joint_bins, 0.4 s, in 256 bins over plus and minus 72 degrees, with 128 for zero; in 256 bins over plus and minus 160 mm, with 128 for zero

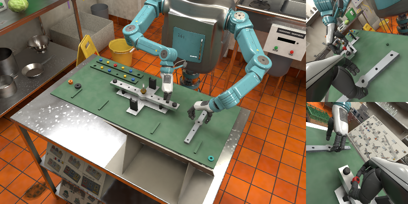R joints 84 4 -81 81 46 -74 56, 547 83 78, 0 0 -100, 92 38 0, 7, tips 18 31 106, 18 61 108, 7 45 62. L joints 79 42 -69 61 110 -81 -78, 556 263 48, 0 0 -100, 2 100 0, 50, tips 15 -14 125, 21 -79 126, 4 -79 126. Torso joints 309. Base. Camera 1410 473 978, -63 -34 -70, -49 87 1

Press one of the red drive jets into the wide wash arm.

126 128 127 127 127 130 128 0 128 128 128 128 128 128 128 128 128 128 128 128 128 128 128 128 134 128 128 128 128 128 128 128 128 128 128 128 128 128
